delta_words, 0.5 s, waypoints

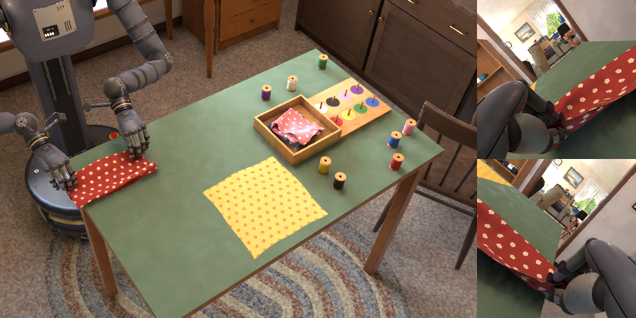R -449 1285 1007, 34 87 -35, 61 -49 -63, 0, tips 15 41 125, 25 49 125, 5 50 127, -12 47 122, -28 49 110. L -275 1286 1134, 23 87 -43, -41 49 77, 0, tips 15 -42 125, 23 -51 126, 3 -49 126, -12 -47 122, -28 -49 110. Base. Camera 1310, 3 75 66, 100 -4 0

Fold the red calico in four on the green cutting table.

R left 1 down 3 away 1 tipnear 3 tipright 2 open 10t501492500i496512500m499509499r500511500l500512500 L down 2 away 1 tipnear 3 tipright 2 open 11t500508499i498492499m500489500r500487500l500488500 B500500500
